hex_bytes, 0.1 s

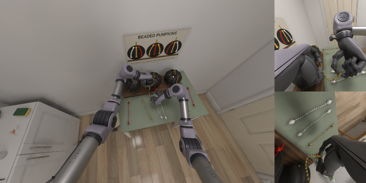R 102 637 329, -74 38 56, -13 73 -68, 1, tips 15 34 108, 22 56 109, 5 45 63, -12 44 55, -28 41 50. L 100 582 383, 35 90 -25, -88 23 -43, 1, tips 15 -35 107, 22 -58 108, 5 -46 62, -12 -43 56, -28 -40 51. Base. Head 0 60. Camera 1592, 0 87 50, 100 0 0

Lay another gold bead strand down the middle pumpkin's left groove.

800800800800800800FFF800800800800800800800800800800800800800800800800800800800800800FFF8087FA80F8008107F8800800800800800800800800800883938779800800
